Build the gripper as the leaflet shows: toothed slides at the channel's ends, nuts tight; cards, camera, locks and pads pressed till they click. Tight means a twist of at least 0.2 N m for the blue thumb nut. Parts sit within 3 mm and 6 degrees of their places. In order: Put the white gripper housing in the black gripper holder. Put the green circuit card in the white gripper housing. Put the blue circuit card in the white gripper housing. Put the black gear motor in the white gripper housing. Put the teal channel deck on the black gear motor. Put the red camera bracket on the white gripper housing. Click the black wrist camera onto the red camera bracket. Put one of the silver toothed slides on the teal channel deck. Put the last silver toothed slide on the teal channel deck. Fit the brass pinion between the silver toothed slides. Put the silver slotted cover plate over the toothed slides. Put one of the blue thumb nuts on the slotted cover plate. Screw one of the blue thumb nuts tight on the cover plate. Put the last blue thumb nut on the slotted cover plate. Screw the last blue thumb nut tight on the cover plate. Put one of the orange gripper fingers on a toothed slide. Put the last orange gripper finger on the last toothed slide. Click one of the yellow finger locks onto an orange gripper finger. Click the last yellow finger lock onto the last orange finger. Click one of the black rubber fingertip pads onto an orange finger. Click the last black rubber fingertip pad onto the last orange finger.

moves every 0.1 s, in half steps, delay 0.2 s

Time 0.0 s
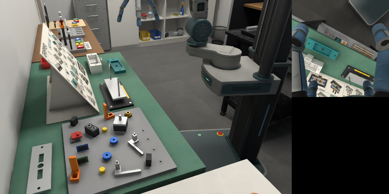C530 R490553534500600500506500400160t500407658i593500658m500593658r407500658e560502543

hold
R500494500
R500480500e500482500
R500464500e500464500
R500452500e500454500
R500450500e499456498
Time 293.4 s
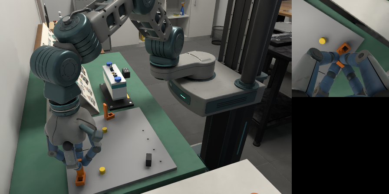C530 R456600350499600500401499489012t500485657i511500657m500516657r489500657e491510408

R500484500
R500474500
R499466504
R504454530
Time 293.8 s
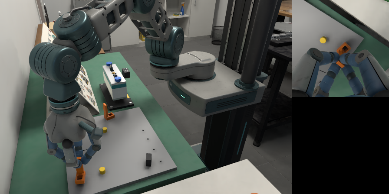C530 R456597349499600500401499489012t500485657i511500657m500516657r489500657e492509409

R507440561
R508428584e514454584
R510424594502498499500t500514493i480500487m500479488r521500487
R510428600502494499500t500515491i478500485m500476486r524500485
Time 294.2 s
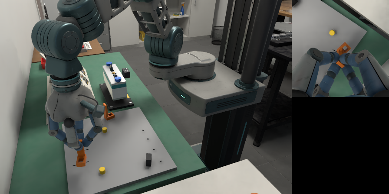C530 R457587358499600499401499489012t500485657i511500657m500516657r489500657e494504415

R511436604501492497500t500517491i476500484m500474485r526500483
R512448612501492497500
R513458616502490499500
R514470620502490499500
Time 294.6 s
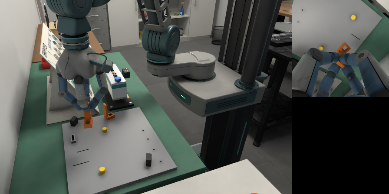C530 R459571382499600499401499484012t500485657i510500657m500516657r489500657e500493441

R513482623501490497500
R512492625501490497500
R512498625502490499500
R514500624502490499500
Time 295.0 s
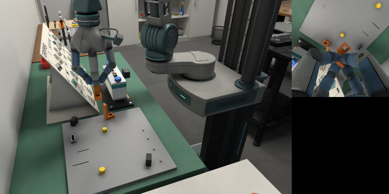C530 R462567407499600499403499477012t500485657i510500657m500516657r489500657e509489462

R514500624503490497500
R514500626503490497500
R513502623502492499500e550506576
R510502609502494499500
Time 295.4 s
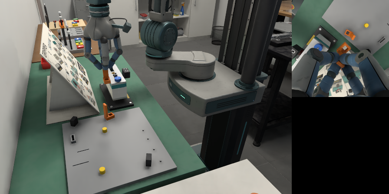C530 R465567430500600499404499471012t500485657i510500657m500516657r489500657e517489476

R509504592502496499500
R507508563
R505512539502498499500
R501508516
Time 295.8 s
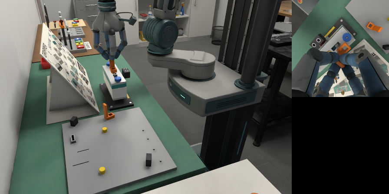C530 R467568452499600499406499467012t500485657i510500657m500516657r489500657e528491490

hold
R500500500
Rt500516491m499474484
hold
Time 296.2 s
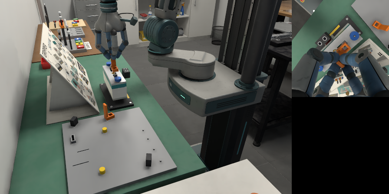C530 R468569454500600500406500466012t500485657i510500657m500516657r489500657e529491491

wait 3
R499502498
hold
R500500500
hold
hold
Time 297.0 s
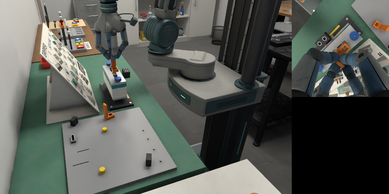C530 R468569454500600500406500466012t500485657i510500657m500516657r489500657e529491491

R500502500
R500504500501500502500
R503506501
R504506501501500502500
R503508501
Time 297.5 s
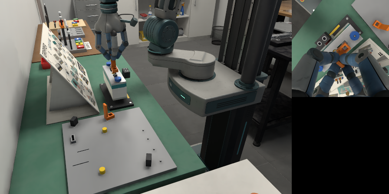C530 R468570454499600500406499466012t500485657i510500657m500516657r489500657e529491491

R500510500501500502500
R500510500
R500510500i476501483m499473483r525501483
R500510500
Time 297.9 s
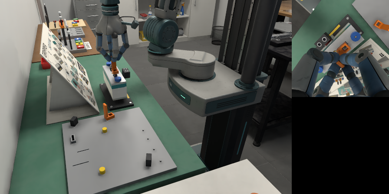C530 R468572455498600501406498466012t500485657i510500657m500516657r489500657e529491491

R500512500i476501483m499473483r525501483
R500512500m499473483
R500510500m499473483r525501483
R500510500t500514493i479501486m499477486r522501486
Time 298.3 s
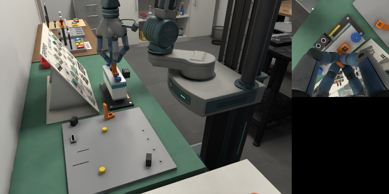C530 R468574455498600501406498466011t500485657i510500656m500516657r489500657e529491491

R500510500t500511495i483501490m499481490r518501490
R500508500i483501489m499481489r518501489
R500500500t500512494i482501488m499479488r520501488
Rt500514493i479501487m499477487r522501486
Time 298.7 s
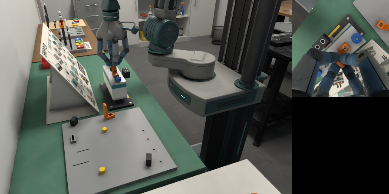C530 R468576454498600501406498466012t500485657i510500657m500516657r489500657e528491491

Ri479501487m499477487r522501486
Ri479501487m499477487r522501486
Ri479501487m499477486r522501486
Ri479501487m499477486r522501486
Ri479501487m499477486r522501486
R502500499i479501486m499477486r522501486
R501498497i479501486m499477486r522501486
R501498497i479501487m499477486r522501486
Ri479501487m498477486r522501486
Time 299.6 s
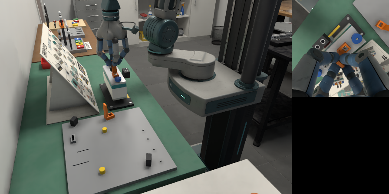C530 R468576454498600501406498466012t500485657i510500656m500516657r489500657e528491491

Ri479501487m498477486r522501486
Ri479501487m498477487r522501486
Ri479501487m498477487r522501486
Ri479501487m498477486r522501486
Ri479501487m498477486r522501486
Rt500510495i485501491m499483491r516501491
Rt500503499i495500498m500495498r505500498
Rt500499500i501500500m500501500r499500500
Rt500497500i503500500m500503500r497500500
Rt500495499i504500499m500504499r496500499
hold
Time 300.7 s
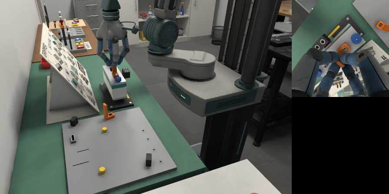C530 R468576454498600501406498466016t500483657i513500657m500518658r487500658e528491491

Rt500499500i505500500m500501500r494500500
Rt500500501i505500501
R500498500
R500492500
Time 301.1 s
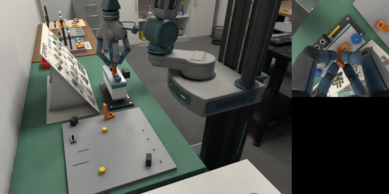C530 R468576454498600501406498466022t500480657i518500657m500521657r482500657e528491491

R500484500i502500500r499500500
R500474500
R499468492t500498500i503500500m500502500r497500500
R496464465500496500500
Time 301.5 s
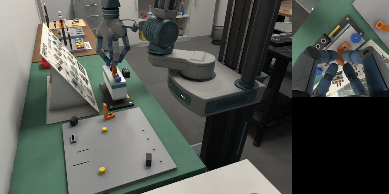C530 R468572454498600501406498466021t500480658i520500657m500521657r480500657e529491491

R491466433500490500500t500498500
R489480407499482498500
R487502396499478498500
R487530401499476498500
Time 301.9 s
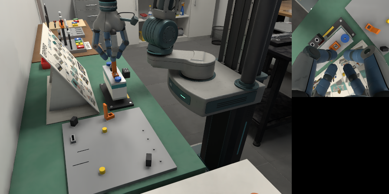C530 R467566442498600500409498459025t500478658i522500657m500522657r477500657e524490486

R490554410499474498500
R493576424497476499500
R493586437497482499500
R494582451
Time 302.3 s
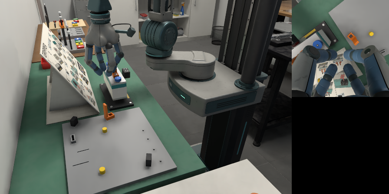C530 R464576423500600500417500444026t500478658i522500657m500522657r477500657e512489472

R495570461
R497552473
R497534484
R498516494
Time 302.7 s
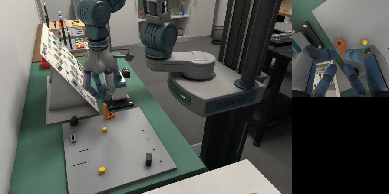C530 R463591414500600500419501441026t500478658i522500657m500522657r477500657e505490461

hold
hold
R500500500
hold
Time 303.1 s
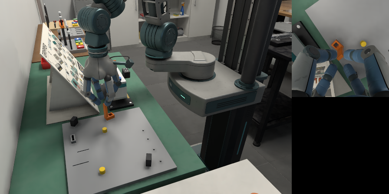C530 R463593413500600500419500441026t500478658i522500657m500522657r477500657e504490460

R500508500
R500520500498498501500t500502500i499500500m500499500r501500500
R500526500t500505500i495500500m500495500r505500500
R501526502t500505500
R501518502t500506500i495500500m500495500r505500500
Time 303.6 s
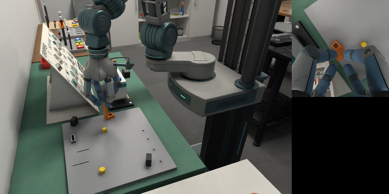C530 R463596413500600499420499440024t500479658i522500657m500522657r478500657e503491459

R500510500t500506500i495500500m500495500r505500500
R500504500t500506500i495500500m500495500r505500500
R500504500t500506500i501500500m500495500r499500500
Rt500506499i501500499m500495500r499500499
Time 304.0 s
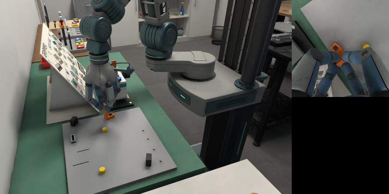C530 R463599413500600499420499440010t500486658i517500658m500516657r483500658e502491458

Rt500500499m500497500
Rt500507496i486500494m500489494r514500494
Rt500513492i477500489m500479487r523500489
Rt500518489i472500484m500474482r528500484
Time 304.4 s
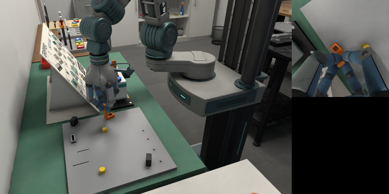C530 R463599413500600499420499440005t500489658i518500657m500513658r482500657e501491457

hold
R500492500
R500484500
R500474500
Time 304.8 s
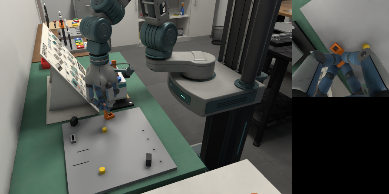C530 R463599413500600499420499440002t500491657i515500657m500511657r485500657e502491458

R497464503
R485444518
R474424535500498500500
R464408549500488500500
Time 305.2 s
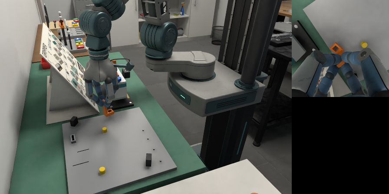C530 R463593414500600499420499440002t500491657i515500657m500511657r485500657e505490462

R460402556502474499500
R462404566502448499500
R466416578502426499500
R480442594502410499500
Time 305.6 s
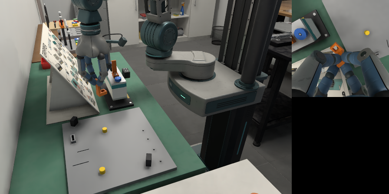C530 R455574424500600499429499430002t500491657i515500657m500511657r485500657e509489471

R495472606502404499500
R519500610503404501500t500516490i473500483r527500483
R538516608503412501500
R547524592502428499500
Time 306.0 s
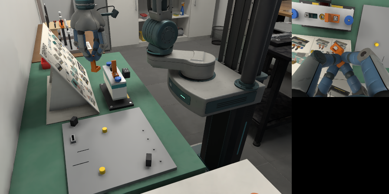C530 R452563444500600499485499401002t500491657i515500657m500511657r485500657e515489483

R545524573502446499500
R535518551502470499500
R525510534500488500500e522502526
R512506515
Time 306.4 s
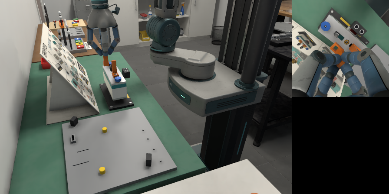C530 R461568462500600500532500405002t500491657i515500657m500511657r485500657e526490493

Rt500515491
hold
hold
hold
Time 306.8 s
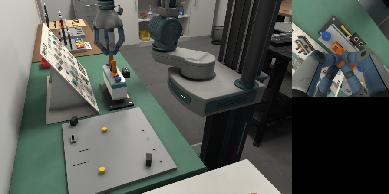C530 R464569465500600499534500406002t500491657i515500657m500511657r485500657e528490495

R498502501
R498506501501500497500
R500510500
R500510500
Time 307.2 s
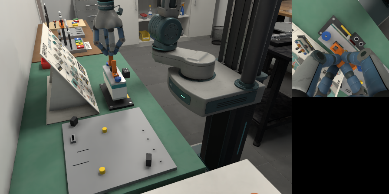C530 R464570465500600500534500406002t500491657i515500657m500511657r485500657e527489495

R500510500
R500510500
R500512500
R500512500
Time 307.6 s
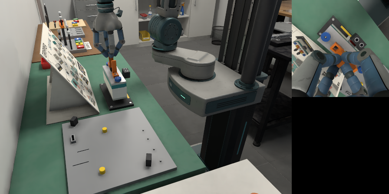C530 R464572465501600500534500406002t500491657i515500657m500511657r485500657e526489495

R500510500
R500510500
R500510500
R500512500
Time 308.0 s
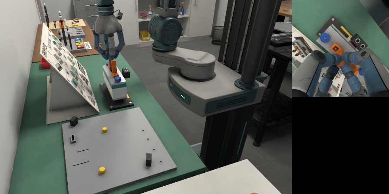C530 R464574465501600500534500406002t500491657i515500657m500511657r485500657e526489494

R500508500
R500500500t500514492m500475482
hold
hold
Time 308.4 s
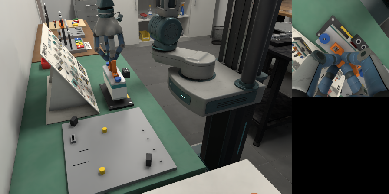C530 R464576465501600500534500406002t500491657i515500657m500511657r485500657e525489494

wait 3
Rt500513493i475500484m500477484r525500484
Rt500506497i488500494m500489494r512500494
Rt500499500i501500500m500501500r499500500
Rt500497500i503500500m500502500r497500500
Rt500496500i504500500m500504500r496500500
Rt500491500i506500500m500507500r494500500
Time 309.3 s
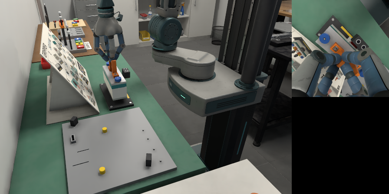C530 R464576465501600500534500406005t500489657i517500658m500513657r483500658e525489494

hold
Ri501500500r499500500
Rr502500500
R500494500i498500500r502500500
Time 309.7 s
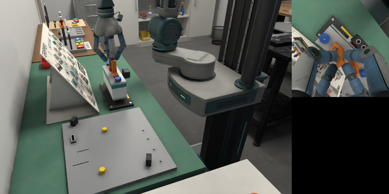C530 R464576465501600500534500406021t500480657i522500658m500520657r477500658e525489494

R500488500
R500480500
R500474500
R502474499
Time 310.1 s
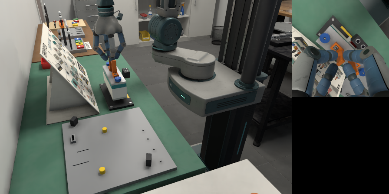C530 R463573465501600500534500406022t500480657i521500658m500520657r479500658e526489494

R500478500
R500486500
R500494500
hold
